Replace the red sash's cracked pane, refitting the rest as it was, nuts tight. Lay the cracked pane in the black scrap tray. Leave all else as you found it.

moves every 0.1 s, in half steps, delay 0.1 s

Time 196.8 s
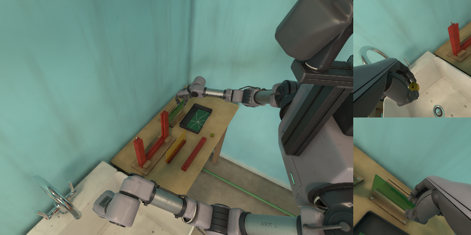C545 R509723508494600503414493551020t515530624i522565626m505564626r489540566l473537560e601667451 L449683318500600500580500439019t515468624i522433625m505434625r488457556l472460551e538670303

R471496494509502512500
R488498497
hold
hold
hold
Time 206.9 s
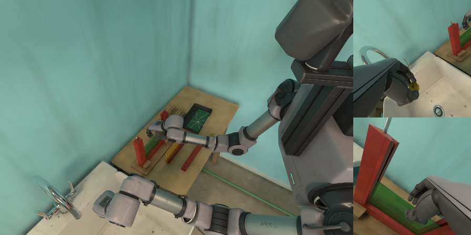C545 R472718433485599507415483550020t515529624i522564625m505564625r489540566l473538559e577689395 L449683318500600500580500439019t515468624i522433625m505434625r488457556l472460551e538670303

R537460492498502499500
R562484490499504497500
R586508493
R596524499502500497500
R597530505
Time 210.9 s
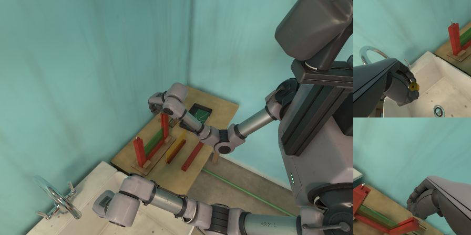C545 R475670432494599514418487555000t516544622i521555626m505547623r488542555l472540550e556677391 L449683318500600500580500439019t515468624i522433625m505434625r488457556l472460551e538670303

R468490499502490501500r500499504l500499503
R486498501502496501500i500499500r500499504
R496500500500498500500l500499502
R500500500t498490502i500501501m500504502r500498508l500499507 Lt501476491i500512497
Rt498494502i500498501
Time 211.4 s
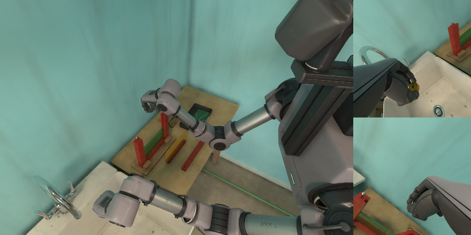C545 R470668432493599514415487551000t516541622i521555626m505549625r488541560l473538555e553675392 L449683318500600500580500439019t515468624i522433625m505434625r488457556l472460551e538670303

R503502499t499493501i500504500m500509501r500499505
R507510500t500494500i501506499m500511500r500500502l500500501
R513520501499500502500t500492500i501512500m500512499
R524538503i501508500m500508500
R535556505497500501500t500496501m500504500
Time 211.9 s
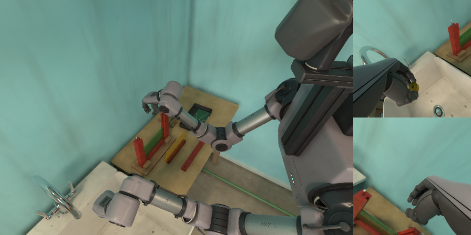C545 R473673432492599514415486551020t514529623i522565626m505564625r489540566l473538559e557678393 L449683318500600500580500439019t513468624i522433625m505434625r488457556l472460551e538670303

R545570503497500501500t500499501 Lt504477491i500511497
R551578505498500503500
R554582504496502502500
R551580505t501501500i500499499
R551582505496500502500
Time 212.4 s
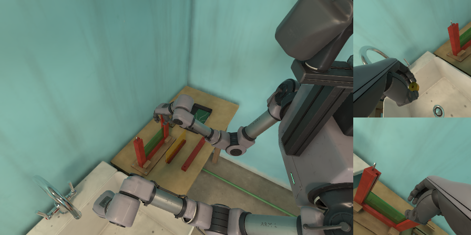C545 R487694433491599511416487552021t514528624i522565626m505565626r489540566l473538559e579689394 L449683318500600500580500439019t514468624i522433625m505434625r488457556l472460551e538670303

R551582505
R552580506496500502500 Lt504476491i500512497
R551580505
R546572505499502502500
R540562503499502502500
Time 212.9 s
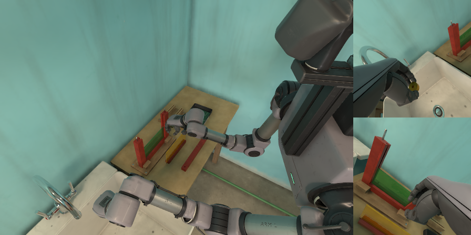C545 R502717434489599509416486553021t515529624i522564625m505565626r489540566l473538559e602694396 L449683318500600500580500439019t515468624i522433626m505434625r488457556l472460551e538670303

R527544502497500501500
R516528500
R506512501499500502500
Lt503477491i500512496
hold
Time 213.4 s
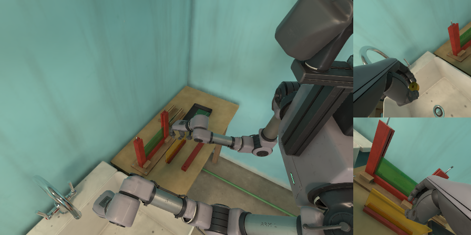C545 R505723434488599507416486553021t515529624i522564625m505565626r489540566l473538559e608694397 L449683318500600500580500439019t515468624i522433626m505434625r488457556l472460551e538670303

R500500500
R500502500
R500512500 Lt503475490i500513497
R500524500501500498500t500501500m500497499 Lt503474490i500513497m500513495
R500538500t500504500i500497500m500494499
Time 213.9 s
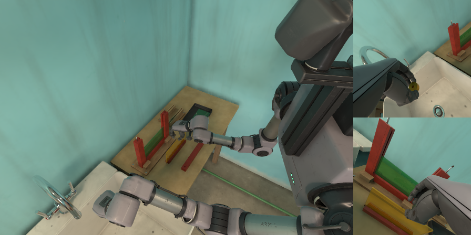C545 R505725434488599508416486553020t515529624i522564625m505564626r489540566l473538559e608694397 L449683318500600500580500439019t515467624i522433626m505434625r488457556l472460551e538670303

R500544500t500504500 Lt503475490i500514496
R502538501t500504500i500497500m500495500
R500526500t500504500i500496500m500496500 Lt503477491i500513496m499512495
R500514500t500504500m500496500
Rt500504500i500496500m500495500
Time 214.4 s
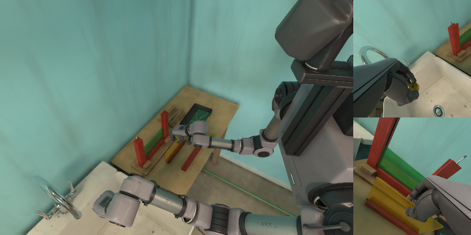C545 R505734434489599508416486553008t515535624i522559625m505556625r489540566l473538559e609694396 L449683318500600500580500439019t515467624i522433626m505434625r488457556l472460551e538670303

Rt500499500i500496500m500496500
R500500500i500496500m500495500
Ri500496500
Ri500496500
Rt500502500i500499500m500499500
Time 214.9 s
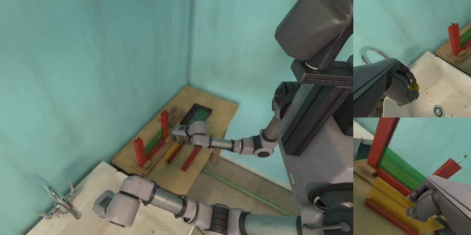C545 R505734434488599508416486553004t515534624i521553625m505551625r489540566l473538559e609694396 L449683318500600500580500439019t515467624i522433626m505434625r488457556l472460551e538670303

Rt502517495i500494497m500493496r500501498l500500499
Rt504531486i499488493m500486491r500500497l500500497
Rt505538479i499482491m500481487
Rm500481487r500500497
Rm500480487r500500497l500500498
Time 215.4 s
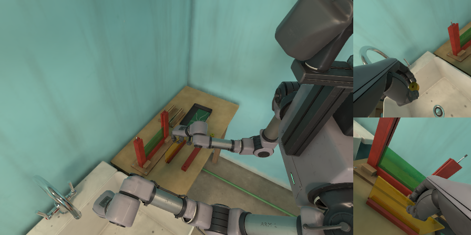C545 R505734434489599508416486553000t515539623i521552624m505551625r489540563l473538557e609694396 L449683318500600500580500439019t515467624i522433626m505434625r488457556l472460551e538670303

Ri499482490r500500497l500500498
Rr500500497l500500498
R497498501r500501497l500500498
hold
Rt505535481r500501498l500501498
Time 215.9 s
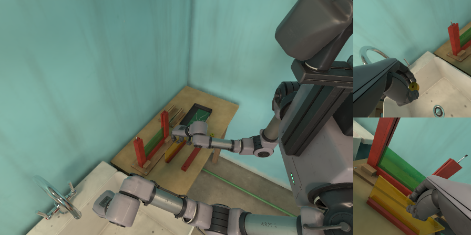C545 R505734434489599508416486553000t515539623i521552624m505551625r488541558l473538554e609694396 L449683318500600500580500439019t515467624i522433626m505434625r488457556l472460551e538670303

R500498500
Rr500501498l500501498
R500492500
R500480500
R497460501r500501499l500501499
R495436501
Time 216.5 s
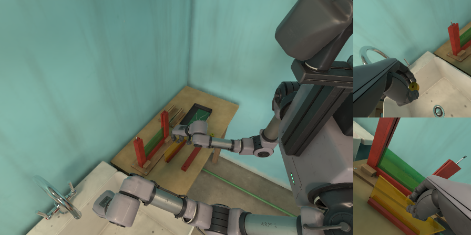C545 R505731434489599508416486553000t515539623i521552624m505550625r488542556l472539551e609694396 L449683318500600500580500439019t515467624i522433626m505434625r488457556l472460551e538670303

R488416504500502500500
R481408508501504498500
R474404508504502498500
R466398505504502498500
R465402500
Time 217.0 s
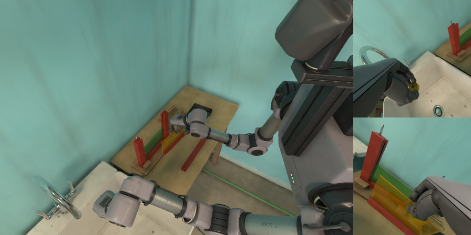C545 R500708436489599510417486554000t515539623i521552624m505550625r488543555l472540551e596693399 L449683318500600500580500439019t515467624i522433626m505434625r488457556l472460551e538670303

R463402492503498499500
R462406486
R461404483504496498500
R453406486504496498500
R440418487503494499500
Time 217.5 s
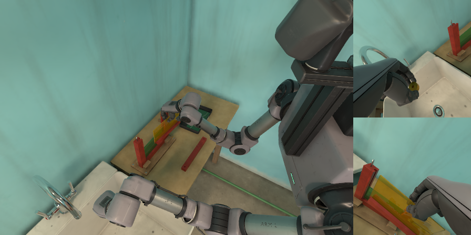C545 R490681433490599512416485552000t515539623i521552624m505550625r488543555l472540551e572686395 L449683318500600500580500439019t515467624i522433626m505434625r488457556l472460551e538670303

R432436492503492499500
R430454495503490499500
R438472498503492499500
R458486500503494499500 Lt502478492i500512497
R476496502
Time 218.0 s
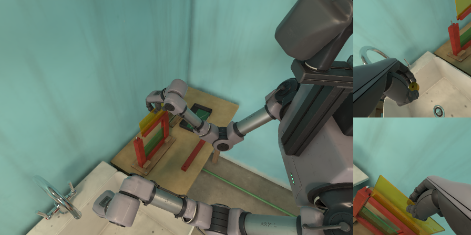C545 R473668432491599514412486546000t515539623i521552624m505550625r488543555l472540551e555676394 L449683318500600500580500439019t515467624i522433626m505434625r488457556l472460551e538670303

R490498501
hold
Li500512496
Li500512496
Li500512497
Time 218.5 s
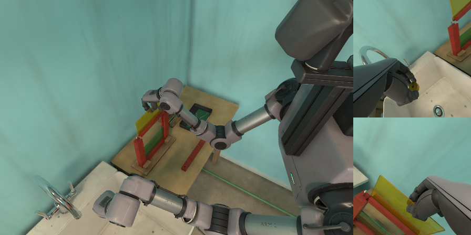C545 R471668432491599514412485545000t515539623i521552624m505550625r488543555l472540551e554676394 L449683318500600500580500439019t515468624i522433625m505434625r488457556l472460551e538670303

Li500512497
R500500500 Lt503476491i500512497
hold
hold
hold
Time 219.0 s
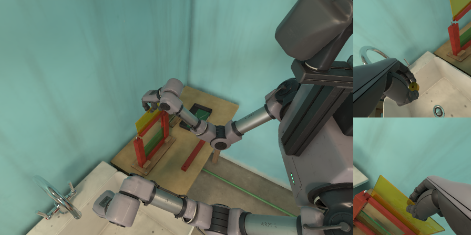C545 R471668432491599514412485545000t515539623i521552624m505550625r488543555l472540551e554676394 L449683318500600500580500439019t515468624i522433626m505434625r488457556l472460551e538670303

R499500502498498499500 Lt503477491i500512496
R501500503497496498500
R502500504
R501500503498496499500
R501506503 Lt503475491i500513497m499513495
R499510502 Lt503475490i500513496
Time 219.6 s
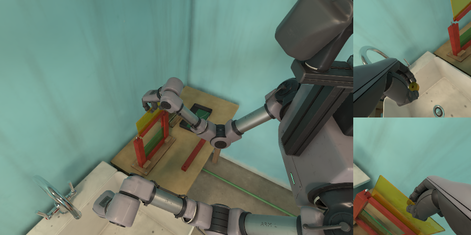C545 R471669432492599512410487543000t515539623i521552624m505550625r488543555l472540551e555676397 L449683318500600500580500439019t515468624i522433625m505434625r488457556l472460551e538670303

R500514500 Li500513496
R501514498 Li500513496
R499508497 Lt503476491i500513497
R496500495
R494498494
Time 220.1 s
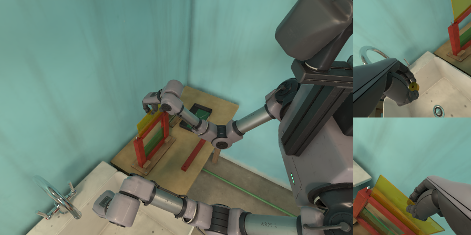C545 R471672432492599512410487543000t515539623i521552624m505550625r488543555l472540551e556677396 L449683318500600500580500439019t515468624i522433626m505434625r488457556l472460551e538670303

R496498495499500502500
R500502500496500502500 Lt503478491i500512496m499512495
R504506505493500503500 Lt503478492i500512496m499511495
R505508508492500505500 Lt503479492i500511496
R504510509492500505500 Lt503477492i500512497
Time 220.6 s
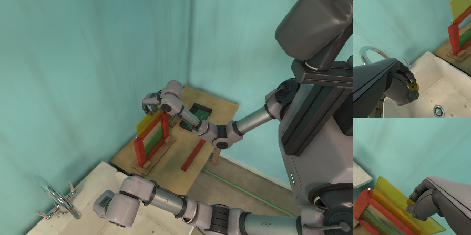C545 R471674432489599508411487543000t515539623i521552624m505550625r488543555l472540551e558678398 L449683318500600500580500439019t515468624i522433625m505434625r488457556l472460551e538670303

R505512508 Lt503476491i500513497m499512496
R503510507 Lt504474489i500514496m499513495
R501506503499500502500 Lt503474490i500514496
Lt503475490i500513496
Lt503476491i500513496
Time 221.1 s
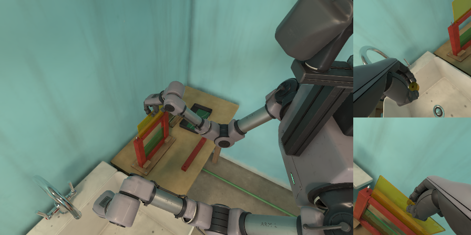C545 R472676433487599506411486543000t515539623i521552624m505550625r488543555l472540551e561680400 L449683318500600500580500439019t515468624i522433626m505434625r488457556l472460551e538670303

R500498500
R500500500 Lt503477491i500512496m499512495
R500510500
R500524500
R502546501 Lt503476491i500513497m499512495
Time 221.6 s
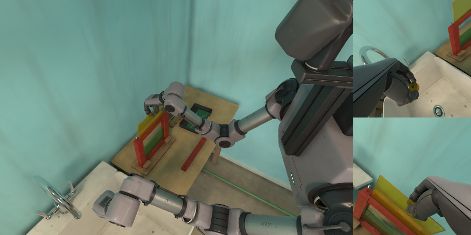C545 R472679433487599506411486543000t515539623i521552624m505550625r488543555l472540551e562681400 L449683318500600500580500439019t515468624i522433625m505434625r488457556l472460551e538670303

R502564501 Lt503475490i500514496m499513495
R500568500
R500558500
R500546500
R500532500
